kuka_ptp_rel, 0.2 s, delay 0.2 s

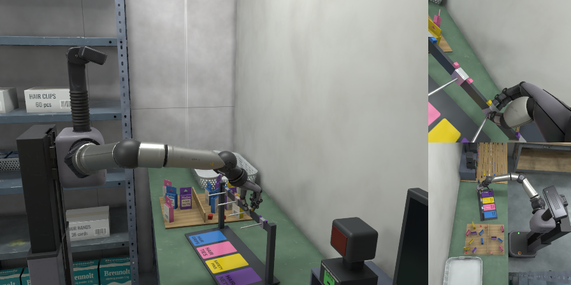R joints 123 54 43 70 -63 -42 -5, 617 -350 204, 0 0 -100, 99 15 0, 9, tips 12 28 104, 20 49 105, 5 49 105, -9 36 47. Torso joints 823. Base. Camera 254 -1393 721, 21 94 -26, 98 -22 1

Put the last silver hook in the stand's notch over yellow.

PTP_REL {A1 2.39, A2 -0.09, A3 0.46, A4 1.22, A5 -0.78, A6 -2.29, A7 1.33}
GRIP(17.7)
SET_thumb({thumb_x -0.1, thumb_y -2.9, thumb_z 0.2})
SET_index({index_x 0.2, index_y 1.2, index_z 0.2})
SET_middle({middle_x 0.0, middle_y 1.3, middle_z 0.3})
